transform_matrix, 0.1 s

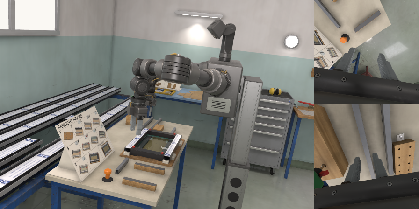R 564 -516 920, 0 0 -100, -100 4 0, 29. L 395 441 1126, 0 0 -100, -65 76 0, 54. Base. Camera 64 1695 1593, 19 -95 -25, -97 -22 11
right matrix: -0.037 -0.999 -0.003 0.564 -0.999 0.037 0.002 -0.516 -0.002 0.003 -1.000 0.920; gripper: 0.029
left matrix: -0.761 -0.649 -0.002 0.395 -0.649 0.761 0.001 0.441 0.001 0.002 -1.000 1.126; gripper: 0.054
base: 0.000 0.000 0.000

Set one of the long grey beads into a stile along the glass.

right matrix: -0.037 -0.999 -0.002 0.565 -0.999 0.037 0.001 -0.530 -0.001 0.002 -1.000 0.889
left matrix: -0.761 -0.649 -0.002 0.396 -0.649 0.761 0.001 0.441 0.001 0.003 -1.000 1.126
